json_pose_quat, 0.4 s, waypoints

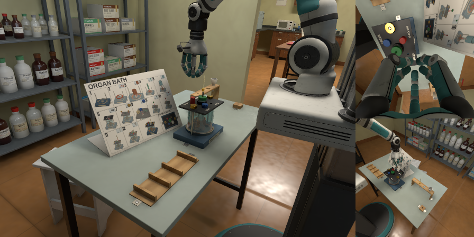R 494 -141 283, 1 0 -100, 29 -96 0, 21, tips 0 -19 146, 18 -6 145, 11 15 145, -11 15 146, -17 -5 145. Base. Camera 117 830 552, 38 -82 -43, -90 -44 5
{"arm": {"position": [0.494, -0.141, 0.283], "rotation": [0.001, 0.989, 0.146, 0.003], "gripper": 0.021, "thumb": [0.000, -0.019, 0.146], "index": [0.018, -0.006, 0.145], "middle": [0.011, 0.015, 0.145], "ring": [-0.011, 0.015, 0.146], "little": [-0.017, -0.005, 0.145]}, "base": [0.000, 0.000, 0.000]}

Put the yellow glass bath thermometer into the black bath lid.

{"arm": {"position": [0.530, -0.239, 0.276], "rotation": [0.003, 0.995, 0.098, 0.000], "gripper": 0.019, "thumb": [0.000, -0.017, 0.145], "index": [0.015, -0.005, 0.145], "middle": [0.010, 0.013, 0.145], "ring": [-0.009, 0.013, 0.145], "little": [-0.015, -0.005, 0.145]}}
